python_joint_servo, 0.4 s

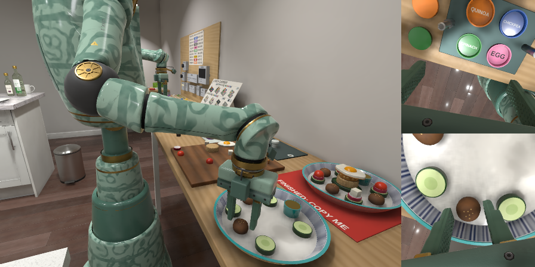R joints -23 43 25 86 78 -97 -23, 214 -582 41, -1 1 -100, 52 -85 -1, 41. L joints 31 76 -50 126 98 -98 76, 307 353 192, 0 0 -100, 0 -100 0, 110. Torso joints 525. Base. Camera -33 -863 357, 42 85 -32, 90 -44 2
right.servo_j([-0.407, 0.746, 0.436, 1.505, 1.363, -1.701, -0.395])
right.gripper.move(0.041)
left.servo_j([0.541, 1.331, -0.875, 2.198, 1.718, -1.708, 1.332])
left.gripper.move(0.110)
torso.move(0.525)
base.move(0.000, 0.000, 0.000)

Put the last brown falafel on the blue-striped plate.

right.servo_j([-0.363, 0.780, 0.365, 1.645, 1.419, -1.825, -0.213])
left.servo_j([0.542, 1.330, -0.875, 2.194, 1.718, -1.708, 1.330])
base.move(0.000, 0.000, 0.001)
